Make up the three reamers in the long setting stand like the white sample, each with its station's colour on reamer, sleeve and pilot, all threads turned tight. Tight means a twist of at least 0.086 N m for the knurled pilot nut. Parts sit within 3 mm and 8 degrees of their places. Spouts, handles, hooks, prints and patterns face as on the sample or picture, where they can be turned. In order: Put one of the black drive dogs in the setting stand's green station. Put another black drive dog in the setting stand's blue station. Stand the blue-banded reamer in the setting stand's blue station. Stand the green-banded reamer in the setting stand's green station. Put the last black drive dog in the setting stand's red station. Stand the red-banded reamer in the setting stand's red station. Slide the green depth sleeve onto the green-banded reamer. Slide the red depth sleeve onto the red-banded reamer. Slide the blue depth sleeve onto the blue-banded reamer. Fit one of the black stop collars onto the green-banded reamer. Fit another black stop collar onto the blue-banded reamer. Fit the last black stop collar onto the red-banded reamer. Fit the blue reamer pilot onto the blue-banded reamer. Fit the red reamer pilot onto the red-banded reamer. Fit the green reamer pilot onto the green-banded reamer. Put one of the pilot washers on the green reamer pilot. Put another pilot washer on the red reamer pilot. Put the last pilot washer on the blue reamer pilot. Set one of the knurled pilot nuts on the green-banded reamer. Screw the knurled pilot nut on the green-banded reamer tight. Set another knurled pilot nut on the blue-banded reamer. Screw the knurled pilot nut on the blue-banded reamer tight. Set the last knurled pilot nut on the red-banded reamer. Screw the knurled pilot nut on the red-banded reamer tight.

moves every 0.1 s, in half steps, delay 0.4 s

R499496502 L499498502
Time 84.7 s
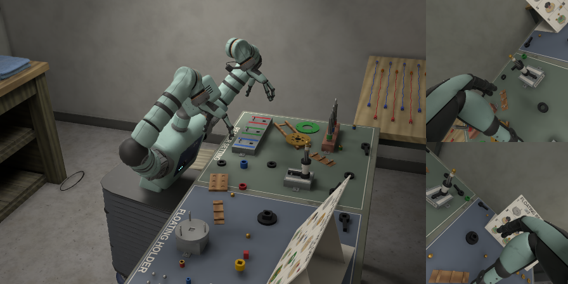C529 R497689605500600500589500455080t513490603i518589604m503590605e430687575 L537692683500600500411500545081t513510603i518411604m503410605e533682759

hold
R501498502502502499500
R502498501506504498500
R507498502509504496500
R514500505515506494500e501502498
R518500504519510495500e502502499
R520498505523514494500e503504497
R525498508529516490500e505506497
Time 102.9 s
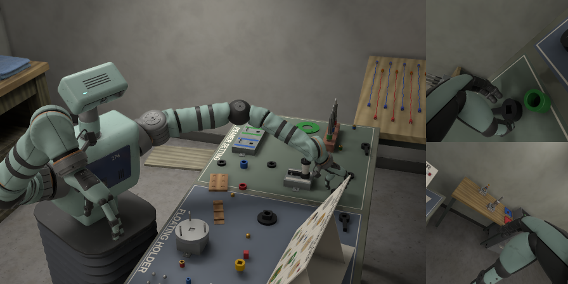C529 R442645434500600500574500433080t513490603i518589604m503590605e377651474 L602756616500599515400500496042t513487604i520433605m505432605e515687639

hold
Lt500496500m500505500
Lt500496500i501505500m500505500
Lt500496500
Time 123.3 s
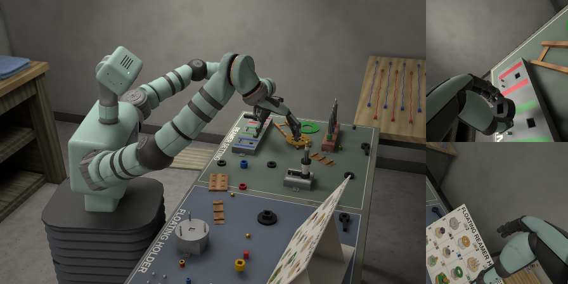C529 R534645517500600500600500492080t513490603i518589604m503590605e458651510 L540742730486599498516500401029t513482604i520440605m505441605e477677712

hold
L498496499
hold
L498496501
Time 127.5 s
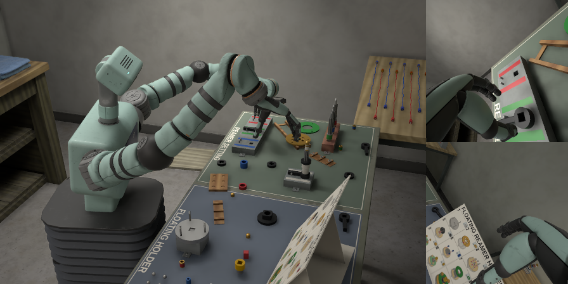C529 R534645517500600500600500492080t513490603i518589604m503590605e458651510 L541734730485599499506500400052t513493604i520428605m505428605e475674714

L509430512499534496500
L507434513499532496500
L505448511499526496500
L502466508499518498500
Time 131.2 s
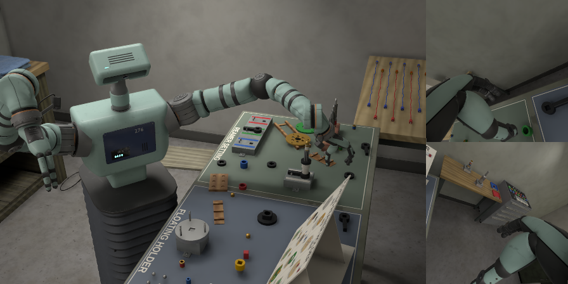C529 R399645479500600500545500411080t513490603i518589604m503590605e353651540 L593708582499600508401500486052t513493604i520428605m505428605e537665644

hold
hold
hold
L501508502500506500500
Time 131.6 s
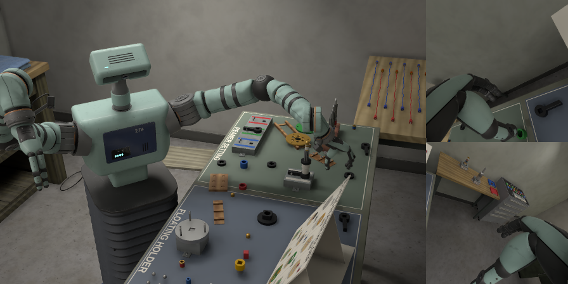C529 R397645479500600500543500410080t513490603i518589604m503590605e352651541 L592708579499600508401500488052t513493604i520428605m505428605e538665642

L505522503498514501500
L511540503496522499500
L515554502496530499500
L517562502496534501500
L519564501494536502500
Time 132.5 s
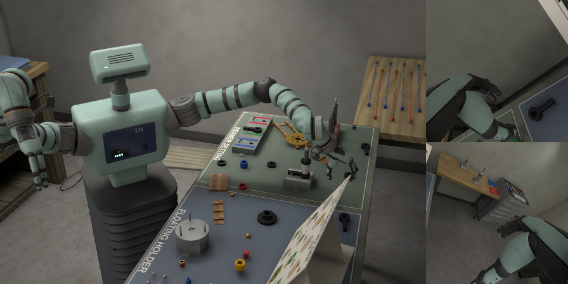C529 R397645479500600500544500410080t513490603i518589604m503590605e352651541 L596723579501600505401500514052t513493604i520428605m505428605e541672649

L513544503494526502500
L507528502496518501500
L502512501
hold
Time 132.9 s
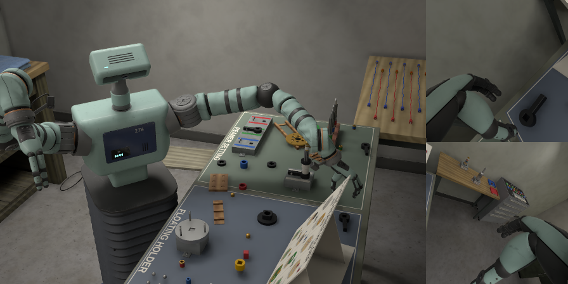C529 R397645479500600500544500410080t513490603i518589604m503590605e352651541 L601738579500600502408500539052t513493604i520428605m505428605e542679651

hold
hold
hold
hold
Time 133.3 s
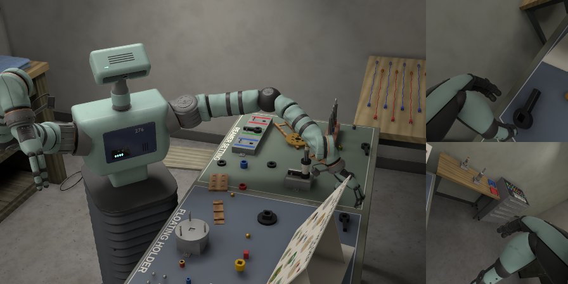C529 R397645479500600500544500410080t513490603i518589604m503590605e352651541 L603744579500600500413500549052t513493604i520428605m505428605e543681652

L496494501
hold
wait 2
L498508501500502500500t500499500i500501500
L496524501t500493500i500504500m500503500
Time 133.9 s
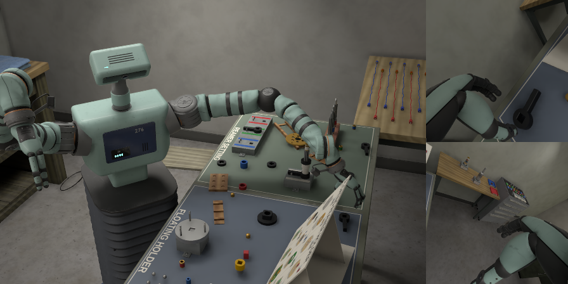C529 R397645479500600500544500410080t513490603i518589604m503590605e352651541 L603743579500600500413500549052t513493604i520428605m505428605e543681652

L496540501499504498500t500497500i500503500m500502500
L496548499499506498500t500495500i500503500m500503500e500518485
L496546499500504500500t501488499i499507500m500507499e501518479
L496538501t500498500i500502500m500501500
L497528503t500503500m500500501
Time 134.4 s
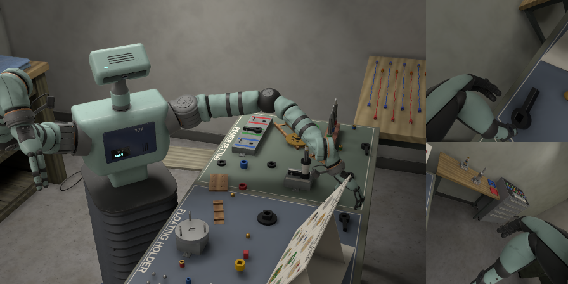C529 R397645479500600500544500410080t513490603i518589604m503590605e352651541 L602747579500600500413500550048t513490604i520430605m505429605e543683651

L497518503i500498500
L496508501
Li500499500
Lm500500499
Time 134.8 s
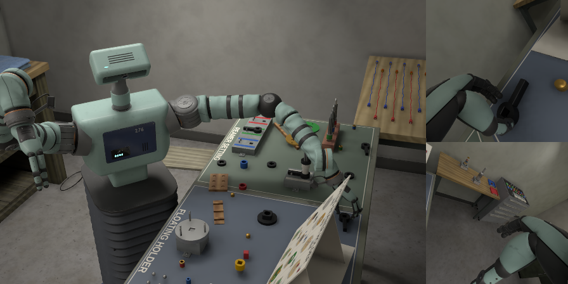C529 R397645479500600500544500410080t513490603i518589604m503590605e352651541 L602757578500600500415500552037t513484604i520435605m505434605e543686649

Lt500497500i500503500m500504499
Lt500495500i500505500m500506499
Lt500495500m500505500
Lt500495500i500504500m500504500
Lt500496500i500504500m500504500
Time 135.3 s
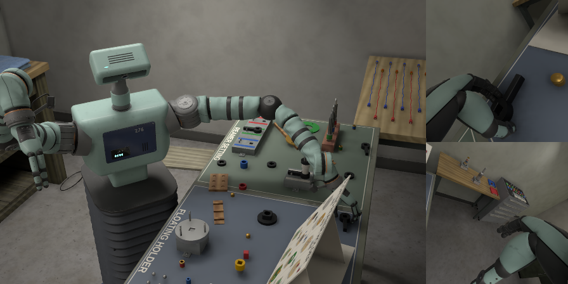C529 R397645479500600500544500410080t513490603i518589604m503590605e352651541 L602760578500600500415500552044t513489604i520433605m505432605e543687648

Lt500496500i500504500m500499500
Lt500501500i500504500m500499500
Lt500499500i500499500m500501500
Lt500491498i500503499m500505499
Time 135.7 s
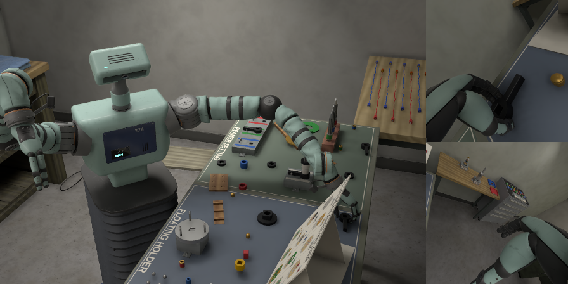C529 R397645479500600500544500410080t513490603i518589604m503590605e352651541 L602760578500600500415500552033t513484604i520438605m505438605e543687648

Lt501484497i499506499m500508498
Lt501488498i499505499m500506499
Lt501487497i499506499m500507498
Lt501487497i499507499m500508498
Lt501485496i499508498m500509497
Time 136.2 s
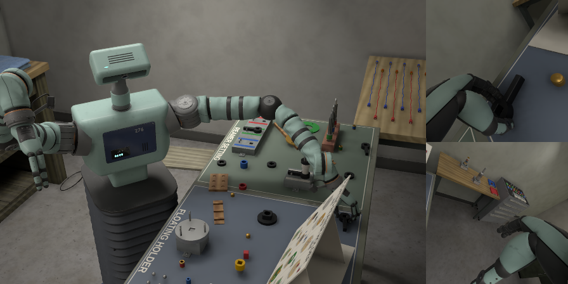C529 R397645479500600500544500410080t513490603i518589604m503590605e352651541 L602760578500600500415500552032t513483604i520440605m505438605e543687648

Lt501484496
Li499508498m499509497
Lt501483496
Lm500510497
L499494502t502482495i499508498
hold
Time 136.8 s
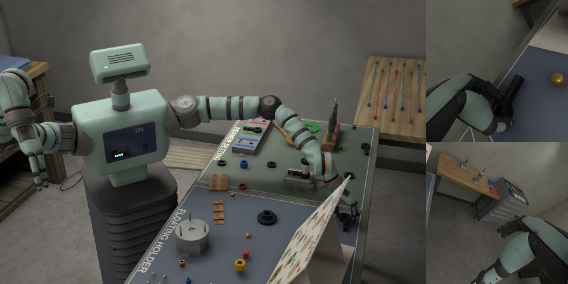C529 R397645479500600500544500410080t513490603i518589604m503590605e352651541 L602760578500600500415500552029t513482604i520441605m505439605e543687648

Lt501481495
Lt501481495i499509498
Lm499511497
Lt501480495
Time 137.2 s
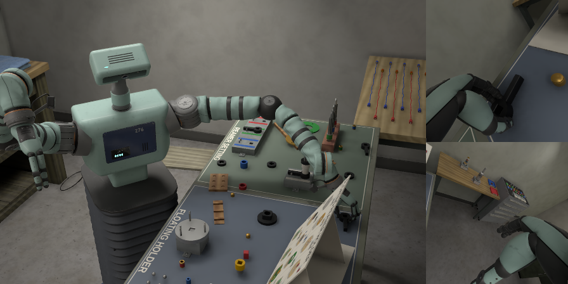C529 R397645479500600500544500410080t513490603i518589604m503590605e352651541 L602759579500600500415500552028t513481604i520442605m505439605e543687648

L496492501
L496472501t502479494i499509498
L496450501
L496436501
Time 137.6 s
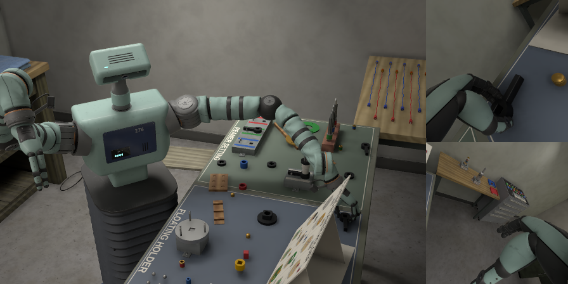C529 R397645479500600500544500410080t513490603i518589604m503590605e352651541 L602759579500600500415500552028t513481604i520442605m505439605e543687648

L497426503
L496408501
L496392501
L496384501
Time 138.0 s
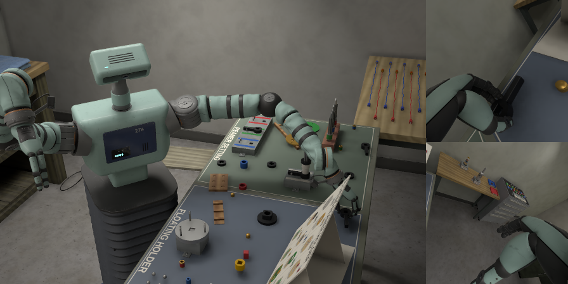C529 R397645479500600500544500410080t513490603i518589604m503590605e352651541 L602753579500600500415500552028t513481604i520442605m504439605e543685650

L496382501
L498384501e490464492
L498390501
L496412501
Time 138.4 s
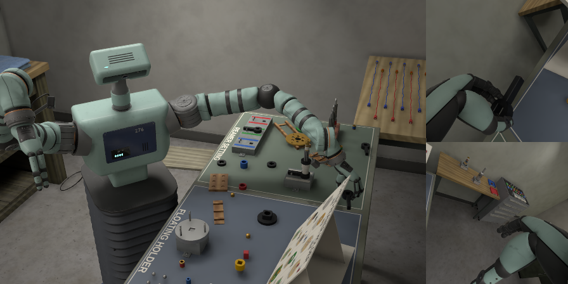C529 R397645479500600500544500410080t513490603i518589604m503590605e352651541 L602733579500600500415500552028t513481604i521442605m504439605e542678653

L496442501
L496470501
hold
Lt500480494i498510497m501512496
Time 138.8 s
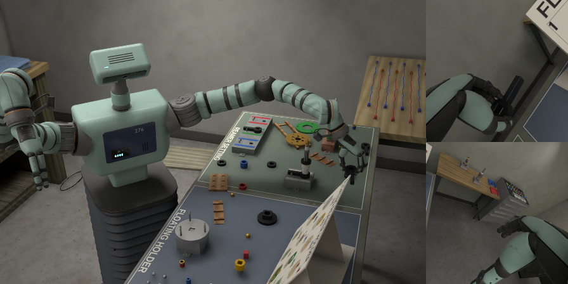C529 R397645479500600500544500410080t513490603i518589604m503590605e352651541 L602708579500600500415500552028t513481604i521442605m504439605e540670653

hold
hold
hold
B499501500
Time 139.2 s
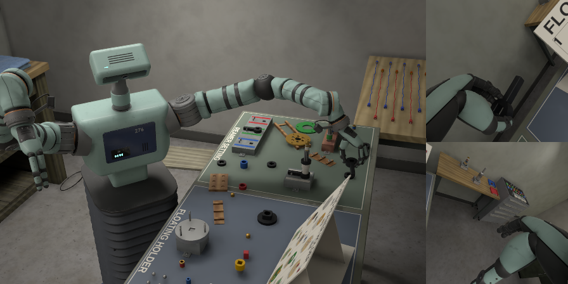C529 R397645479500600500544500410080t513490603i518589604m503590605e352651541 L602704579500600500415500552028t513481604i521442605m504439605e540669652

B495505502
B488511505
L500494508 B482517508
B476522510
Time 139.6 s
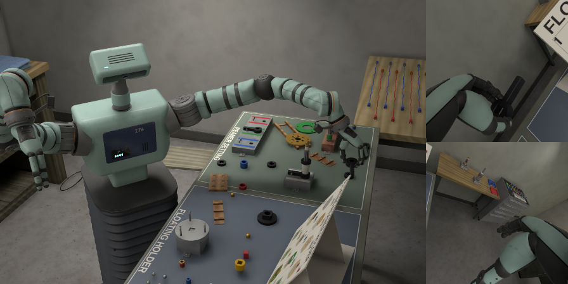C529 R397645479500600500544500410080t513490603i518589604m503590605e352651541 L602704579500600500415500552028t512481604i520442605m506439605e540669653

B471527512
B466532514
B462536516
B458539517
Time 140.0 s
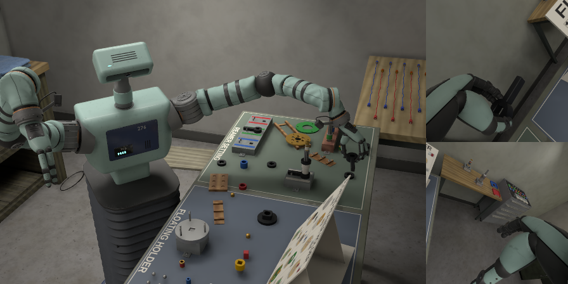C529 R403645488500600500546500411080t513490603i518589604m503590605e357651550 L606704592500600500414500550028t512481604i520442605m506439605e543669666

Lt502479494 B454542518
B451545520
B450546521
B449547521
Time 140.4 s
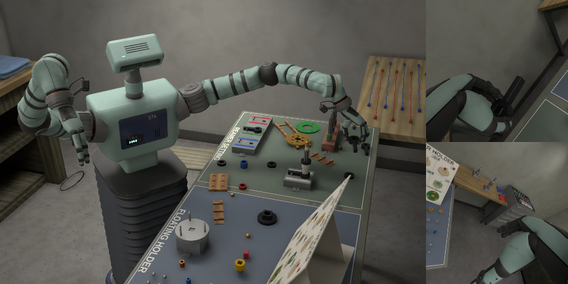C529 R415645506500600500549500413080t513490603i518589604m503590605e365651563 L614704619500600500412500547028t512481604i520442605m506439605e547669685

B449547521
B449547521
B451545520
B453544519
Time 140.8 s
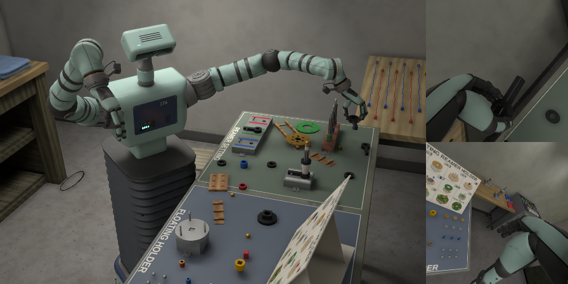C529 R434645540500600500555500416080t513490603i518589604m503590605e381651595 L624704665500600500409500541028t512481604i520442605m506439605e553669730

B455541519
B458538517
Lt503479494 B463534515
B468530513
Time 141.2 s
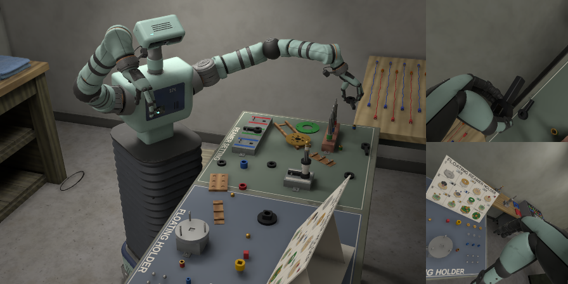C529 R449645570500600500560500420080t513490603i518589604m503590605e392651622 L631704707500600500406500535028t512481604i520442605m506439605e556669767

B473526512
B478521509
B484515507
B490509504
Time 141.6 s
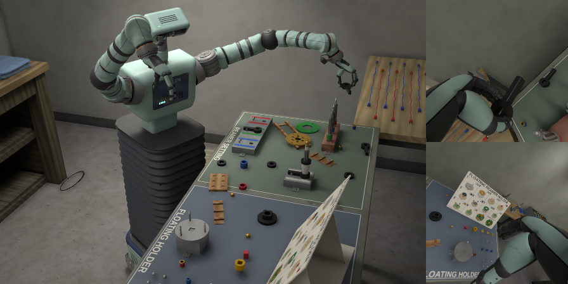C529 R459645595500600500564500423080t513490603i518589604m503590605e400651643 L634704740500600499405500530028t513481604i520442605m506439605e556669796

hold
hold
hold
hold
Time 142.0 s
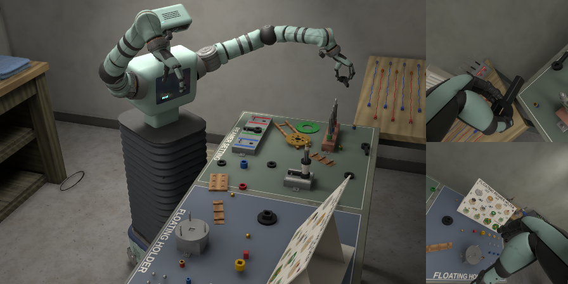C529 R463645606500600500566500424080t513490603i518589604m503590605e403651653 L635704755500600500404500528028t513481604i520442605m506439605e556669809

hold
hold
hold
hold
